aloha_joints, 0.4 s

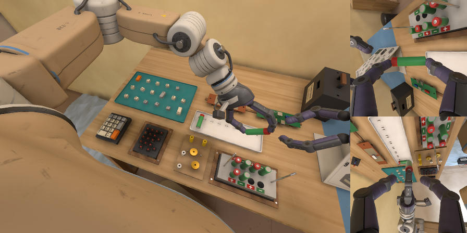R joints 114 40 -106 112 -40 24 -5, 383 -82 210, 0 64 -77, -100 0 0, 43, tips 0 -30 146, 0 29 147. L joints 90 29 -94 106 -37 8 80, 382 -25 157, 0 -77 -64, 0 64 -77, 59, tips 0 38 146, 0 -38 146. Torso joints 465. Base. Head 35 56. Camera 84 40 523, 46 32 -83, 57 -82 0
[1.576, 0.501, -1.634, 1.846, -0.645, 0.141, 1.389, 0.47, 0.000, 0.038, 0.146, 0.000, -0.038, 0.146, 1.992, 0.696, -1.858, 1.953, -0.705, 0.417, -0.087, 0.34, 0.000, -0.030, 0.146, 0.000, 0.029, 0.147, 0.465, 0.000, 0.000, 0.000, 0.608, 0.970]

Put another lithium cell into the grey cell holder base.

[1.574, 0.502, -1.635, 1.847, -0.644, 0.140, 1.388, 0.35, 0.000, 0.020, 0.142, 0.000, -0.011, 0.140, 1.972, 0.683, -1.860, 1.958, -0.695, 0.391, -0.085, 0.26, 0.000, -0.025, 0.146, 0.000, 0.024, 0.147, 0.465, 0.000, 0.000, 0.000, 0.608, 0.970]
